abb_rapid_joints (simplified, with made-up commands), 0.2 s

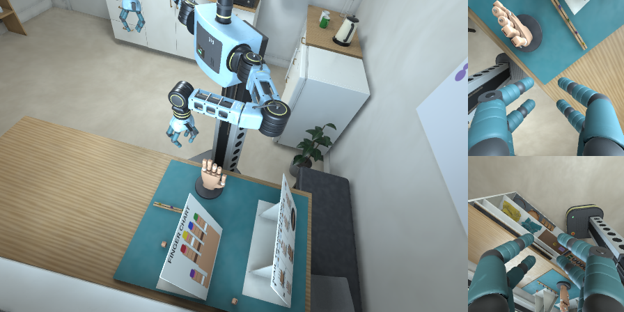R joints 109 120 -84 129 -78 101 19, 282 -442 410, 17 13 -98, -98 15 -16, 31, tips 19 -24 131, 19 24 131, -19 23 131, -19 -24 131. L joints 93 73 -93 127 -89 89 54, 380 259 319, 0 0 -100, 100 1 0, 32, tips 19 24 131, 19 -24 131, -19 -24 131, -19 24 131. Torso joints 880. Base. Camera 667 818 1051, -45 -42 -79, -80 58 15
T_ROB_R: MoveAbsJ [108.6,119.8,-84.3,128.7,-77.8,101.5,19.4], v10, fine, tool0;
T_ROB_R: g_MoveTo 31.2;
T_ROB_R: Set_thumb [18.6,-23.8,130.7];
T_ROB_R: Set_index [18.6,23.6,130.9];
T_ROB_R: Set_middle [-18.6,23.5,130.8];
T_ROB_R: Set_ring [-18.6,-23.5,131.0];
T_ROB_L: MoveAbsJ [92.9,73.1,-93.0,126.7,-89.4,89.1,54.0], v10, fine, tool0;
T_ROB_L: g_MoveTo 31.7;
T_ROB_L: Set_thumb [18.8,23.7,131.0];
T_ROB_L: Set_index [18.6,-24.2,130.8];
T_ROB_L: Set_middle [-18.6,-24.1,131.0];
T_ROB_L: Set_ring [-18.6,23.9,131.4];
Set_torso [879.7];
Set_base [0.0,0.0,0.0];

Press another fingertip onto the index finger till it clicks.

T_ROB_R: MoveAbsJ [108.4,119.5,-84.5,128.4,-78.0,101.3,19.3], v500, fine, tool0;
T_ROB_R: g_MoveTo 31.7;
T_ROB_R: Set_thumb [18.6,-24.5,130.7];
T_ROB_R: Set_index [18.6,23.8,130.9];
T_ROB_R: Set_middle [-18.6,23.8,130.9];
T_ROB_R: Set_ring [-18.6,-23.6,130.9];
T_ROB_L: MoveAbsJ [92.9,72.7,-93.1,126.5,-89.4,89.1,54.1], v20, fine, tool0;
T_ROB_L: g_MoveTo 32.1;
T_ROB_L: Set_thumb [18.7,24.1,130.9];
T_ROB_L: Set_index [18.6,-24.1,130.9];
T_ROB_L: Set_middle [-18.6,-23.3,131.3];
T_ROB_L: Set_ring [-18.6,23.7,131.4];
Set_base [-28.6,43.6,-6.5];
